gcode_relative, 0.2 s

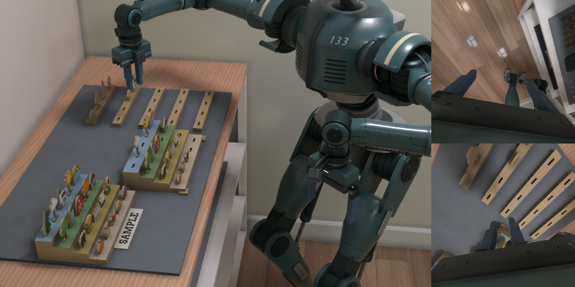R 379 -499 155, 0 0 -100, -100 -6 0, 26. L 369 282 130, 0 0 -100, 0 -100 0, 110. Base. Camera 1393 1149 1129, -53 -66 -53, -77 64 -2

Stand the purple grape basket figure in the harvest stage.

T1 G91 G1 X-22.3 Y-53.1 Z-6.3 A0.1 B-0.1 C-21.1 S25.9
